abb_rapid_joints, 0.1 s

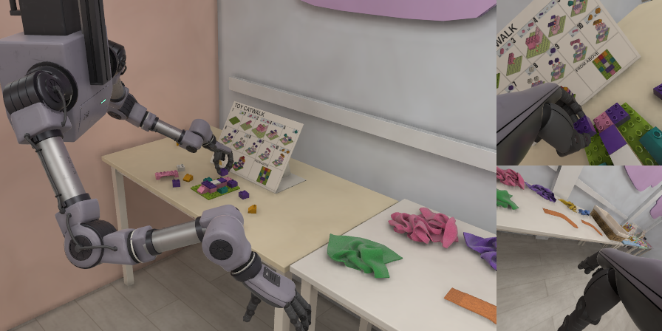R joints 23 23 87 24 -73 -1, 592 -425 195, 0 0 -100, 100 0 0, 96, tips 15 -12 123, 26 105 124, 5 106 125, -16 106 122, -40 102 103. L joints -22 47 82 12 -38 62, 337 642 38, 0 1 -100, -72 -69 0, 25, tips 15 -25 124, 22 -65 125, 5 -65 125, -12 -43 56, -28 -40 51. Torso joints 528. Base. Camera 602 -1241 910, -8 91 -41, 100 9 1
T_ROB_R: MoveAbsJ [22.7,23.4,87.4,23.6,-73.2,-1.1], vmax, fine, tool0;
T_ROB_R: g_MoveTo 96.0;
T_ROB_R: Set_thumb [15.0,-12.1,123.1];
T_ROB_R: Set_index [25.9,105.4,124.4];
T_ROB_R: Set_middle [5.0,106.3,125.3];
T_ROB_R: Set_ring [-16.1,106.2,121.7];
T_ROB_R: Set_little [-39.7,102.0,103.2];
T_ROB_L: MoveAbsJ [-21.9,46.6,81.6,12.1,-37.5,62.0], vmax, fine, tool0;
T_ROB_L: g_MoveTo 25.3;
T_ROB_L: Set_thumb [14.9,-25.1,124.1];
T_ROB_L: Set_index [22.1,-65.5,125.4];
T_ROB_L: Set_middle [5.0,-65.2,125.2];
T_ROB_L: Set_ring [-11.8,-42.7,55.6];
T_ROB_L: Set_little [-27.7,-39.8,50.8];
Set_torso [527.7];
Set_base [0.0,0.0,0.0];

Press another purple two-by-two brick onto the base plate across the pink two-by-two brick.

T_ROB_R: Set_thumb [15.0,-12.0,123.1];
T_ROB_L: MoveAbsJ [-21.9,46.5,81.7,12.0,-37.6,62.1], vmax, fine, tool0;
T_ROB_L: g_MoveTo 10.7;
T_ROB_L: Set_thumb [19.1,-60.4,109.9];
T_ROB_L: Set_index [20.2,-46.9,119.1];
T_ROB_L: Set_middle [5.0,-47.6,117.8];
T_ROB_L: Set_ring [-11.7,-42.8,55.5];
T_ROB_L: Set_little [-27.4,-39.9,50.8];
Set_base [-0.1,0.1,0.0];
